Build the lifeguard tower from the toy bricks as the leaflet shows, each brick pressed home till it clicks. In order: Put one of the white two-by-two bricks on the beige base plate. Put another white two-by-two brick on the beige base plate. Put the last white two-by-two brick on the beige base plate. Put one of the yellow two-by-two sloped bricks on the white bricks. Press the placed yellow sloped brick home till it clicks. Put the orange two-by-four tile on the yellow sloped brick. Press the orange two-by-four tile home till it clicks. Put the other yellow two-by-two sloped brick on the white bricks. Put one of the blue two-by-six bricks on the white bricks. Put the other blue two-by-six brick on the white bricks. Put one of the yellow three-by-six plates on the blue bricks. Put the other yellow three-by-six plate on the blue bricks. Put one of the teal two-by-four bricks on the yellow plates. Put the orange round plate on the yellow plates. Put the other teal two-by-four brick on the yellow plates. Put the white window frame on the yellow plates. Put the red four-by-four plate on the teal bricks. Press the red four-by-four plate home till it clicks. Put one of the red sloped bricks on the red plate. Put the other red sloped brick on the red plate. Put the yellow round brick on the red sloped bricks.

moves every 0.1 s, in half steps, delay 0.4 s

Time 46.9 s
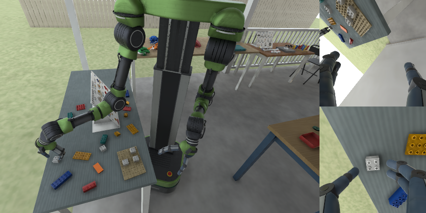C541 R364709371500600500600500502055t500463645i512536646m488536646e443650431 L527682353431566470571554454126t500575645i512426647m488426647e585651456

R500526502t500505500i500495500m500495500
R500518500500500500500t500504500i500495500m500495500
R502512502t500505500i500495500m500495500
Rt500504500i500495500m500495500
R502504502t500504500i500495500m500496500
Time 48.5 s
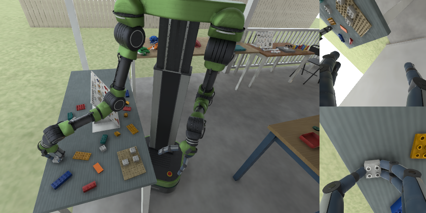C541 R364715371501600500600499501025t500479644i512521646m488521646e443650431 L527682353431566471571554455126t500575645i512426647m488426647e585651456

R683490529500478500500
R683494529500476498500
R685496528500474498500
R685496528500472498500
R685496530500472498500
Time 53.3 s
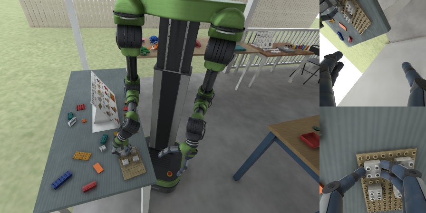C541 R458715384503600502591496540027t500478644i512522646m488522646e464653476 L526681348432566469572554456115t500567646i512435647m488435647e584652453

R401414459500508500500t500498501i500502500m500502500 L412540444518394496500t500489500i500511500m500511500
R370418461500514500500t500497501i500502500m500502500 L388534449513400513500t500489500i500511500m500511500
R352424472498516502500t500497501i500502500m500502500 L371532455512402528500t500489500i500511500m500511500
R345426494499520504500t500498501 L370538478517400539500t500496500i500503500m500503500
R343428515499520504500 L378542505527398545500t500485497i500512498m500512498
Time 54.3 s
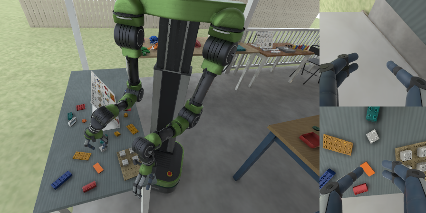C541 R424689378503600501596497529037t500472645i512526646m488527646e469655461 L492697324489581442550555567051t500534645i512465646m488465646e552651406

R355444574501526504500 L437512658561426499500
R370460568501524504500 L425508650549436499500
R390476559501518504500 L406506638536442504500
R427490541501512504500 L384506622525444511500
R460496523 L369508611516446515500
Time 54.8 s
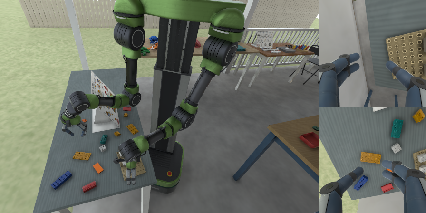C541 R395676389502600500599498513037t500472645i512527646m488527646e464656451 L477704346505596474488526596054t500536645i512465647m488465647e542646400

L359508603510450516500
L354508600506456517500
L354512598503464516500
L357514594501474512500
L377522581500484510500
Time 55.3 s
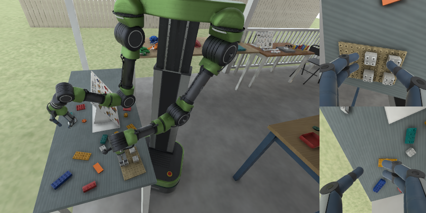C541 R377671398501600500600499503037t500472645i512527646m488527646e456655445 L457705371508600497452506587055t500537645i512464647m488464647e535644403

L401526563
L439522538
L469514519499498504500
L489506507
hold
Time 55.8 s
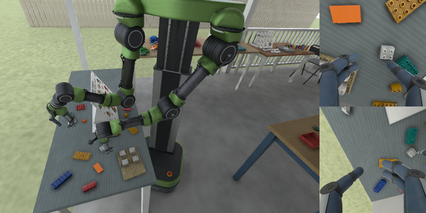C541 R377671398500600500600500503037t500472645i512527646m488527646e456655445 L430707390502600501435501576055t500537645i512464647m488464647e521637406

hold
hold
hold
hold
hold
R504500501 L504502499
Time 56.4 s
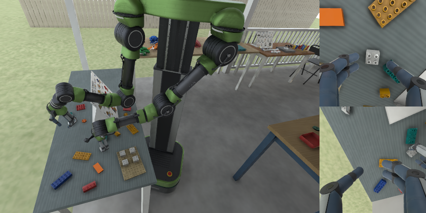C541 R377672398500600500600500503037t500472645i512527646m488527646e456655445 L424710393500600500434500575055t500537645i512464647m488464647e515632407

hold
hold
R502500502 L502500500
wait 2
L502512502t500495500i500505500m500505500
L502524502498502500500
L503532503t500495500i500505500m500505500
L502530502t500495500i500505500m500505500
L502524502t500495500i500505500m500505500
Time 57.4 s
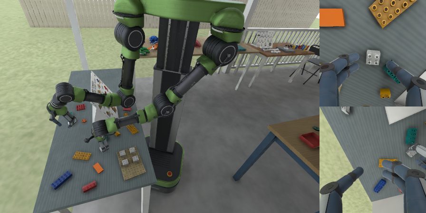C541 R377671398500600500600500503037t500472645i512527646m488527646e456655445 L425710393500600500434500575055t500537645i512464647m488464647e515633407

L502518502t500495500i500505500m500505500
L502510502500500502500t500495500i500505500m500505500
Lt500495500i500505500m500505500
Lt500495500i500505500m500505500
Lt500495500i500505500m500505500
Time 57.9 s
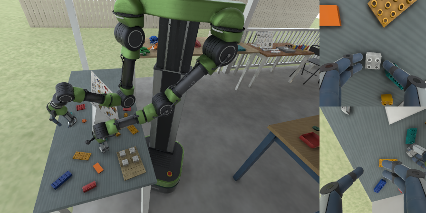C541 R377671398500600500600500503037t500472645i512527646m488527646e456655445 L425715393500600500435500576039t500529645i512472647m488472647e514631407

Lt500499500i500501500m500501500
L502498500t500488496i500510497m500510497
L500482500t500476489i500519493m500519493
L502460500t500468483i500526489m500526489
L502436502
L504426501t500470485i500527489m500527489
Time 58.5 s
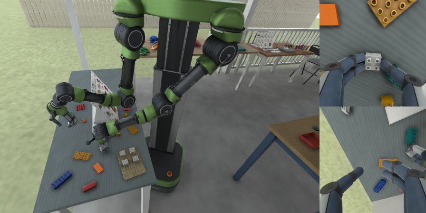C541 R377671398500600500600500503037t500472645i512527646m488527646e456655445 L425715393499600500435500576029t500523646i512477647m488477647e514631407

L502440502t500471486
hold
hold
hold
hold
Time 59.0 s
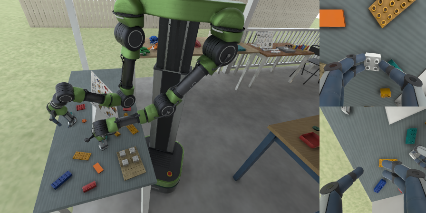C541 R377671398500600500600500503037t500472645i512527646m488527646e456655445 L425707393499600500435500576025t500520644i512478647m488478647e516634408

hold
R502498502
R502492502e500492500 L502492502e498490500
R502478502e500478500 L502478502e498476500
R502458502e500460498 L502458502e500460500
R502440502e497448497 L502442502e500448500
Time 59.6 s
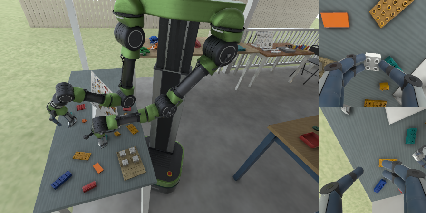C541 R377671398500600500600500503037t500472645i512527646m488527646e456655445 L425703393499600500435500576025t500520644i512478647m488478647e517635408

R502430502e495442495 L502430502e500442500
R502434502e495440497 L502434502e500440500
R502438502e498440498 L502438502e500440500
R502442500e500440500 L502442502e498440500
R500440502e498440498 L500440502e498438500
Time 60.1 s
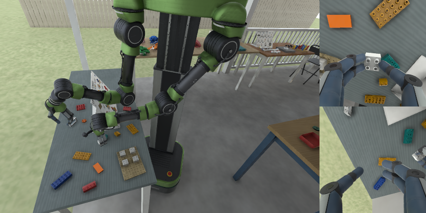C541 R377665398500600500600500503037t500472645i512527646m488527646e456650445 L425696393499600500435500576025t500520644i512478647m488478647e517630408

R502440502e500440498 L500440502e498438500
R502448502e502440502 L500448502e498438498
R502464502e505450503 L502464502e498448498
hold
hold
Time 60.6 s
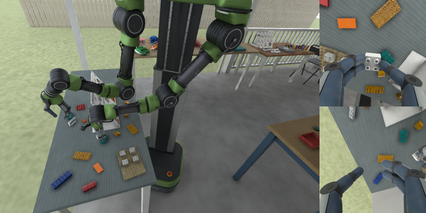C541 R377652398500600500600500503037t500472645i512527646m488527646e455639445 L425684393500600500435500576025t500520644i512478647m488478647e517618408

R502498502
Lt500472487i500528488m500528488
hold
hold
L528512488
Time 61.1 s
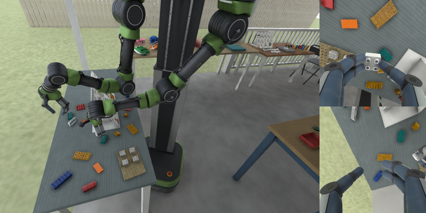C541 R377647398500600500600500503037t500472645i512527646m488527646e456630445 L425678393500600500435500576025t500520644i512478647m488478647e517610408

L557524471500502500500
L591542451500506500500
L616552439500512500500
L628558432500520500500
L634560431500526498500
L634560431500528498500
L634562431500530498500
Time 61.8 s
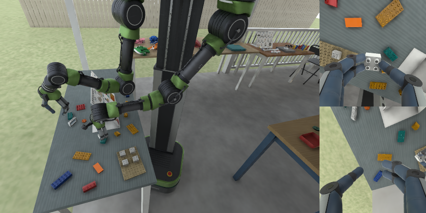C541 R377646398500600500600500503037t500472645i512527646m488527646e456630445 L431681389499600500436500577025t500520644i512478647m488478647e522613407

L634564431500528498500
L627566435500526498500
L603568448
L572566463500510500500
L543550480
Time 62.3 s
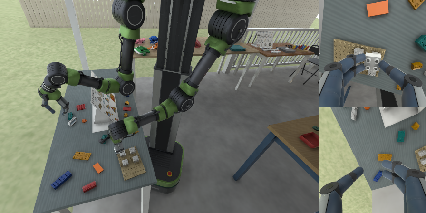C541 R377646398500600500600500503037t500472645i512527646m488527646e456630445 L456692376500600500448500586025t500520644i512478647m488478647e537621405

hold
hold
hold
L500502502500500498500
L500502502
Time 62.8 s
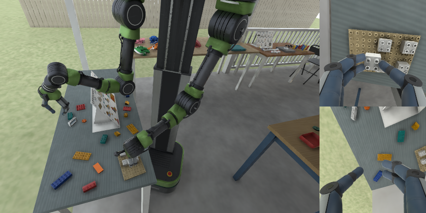C541 R377646398500600500600500503037t500472645i512527646m488527646e456630445 L475705366500600500459500591025t500520644i512478647m488478647e544623403

hold
hold
L500510502496498499500
L499518504491498498500
L499524504491498498500
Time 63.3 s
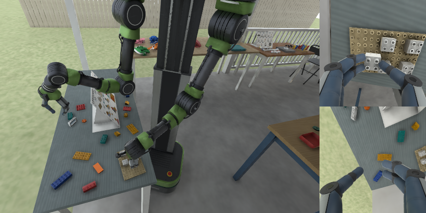C541 R377646398500600500600500503037t500472645i512527646m488527646e456630445 L475706365500600500459500591025t500520644i512478647m488478647e544623403

L501524504
L500524502
L500522502
L500520502
L500516502
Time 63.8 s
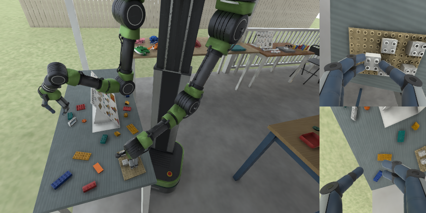C541 R377646398500600500600500503037t500472645i512527646m488527646e456630445 L475708365502600497458504591025t500520644i512478647m488478647e544623403

L500512502
L500510502
L500508502
L500508502
L500510502
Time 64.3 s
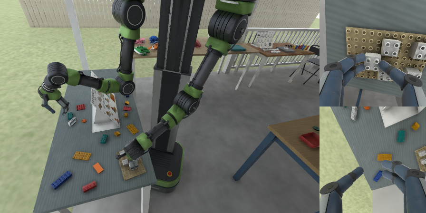C541 R377646398500600500600500503037t500472645i512527646m488527646e456630445 L475712366502600496458504591025t500520644i512478647m488478647e543622402

L500512502
L500518502
L502522502t500473488i500528487m500528487
L502524502
L502522502
